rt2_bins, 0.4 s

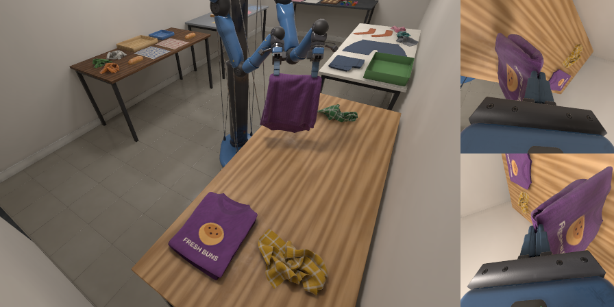R 501 -107 1248, 63 -41 -66, -51 42 -75, 5. L 618 44 1251, 41 -31 -86, 69 -51 51, 4. Base. Camera 1452 -852 1798, -66 31 -68, 46 89 -4

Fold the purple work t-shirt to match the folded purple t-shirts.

0 128 128 128 128 128 128 255 128 128 128 128 128 128 255 119 145 128
